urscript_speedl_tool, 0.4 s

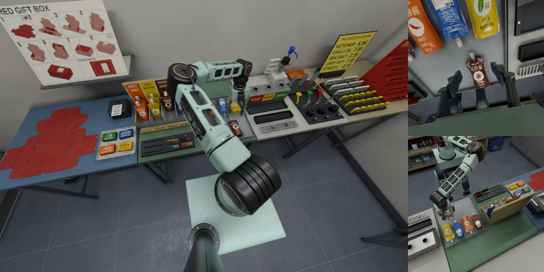R 192 668 542, 4 98 -20, 98 0 21, 83. Base. Camera 758, 0 87 50, 100 0 0

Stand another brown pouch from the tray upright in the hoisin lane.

speedl(in_tool([-0.006, -0.007, 0.093, -0.01, 0.00, -0.04]), a=5)
rq_move(102)
set_base([0.000, 0.000, 0.000])
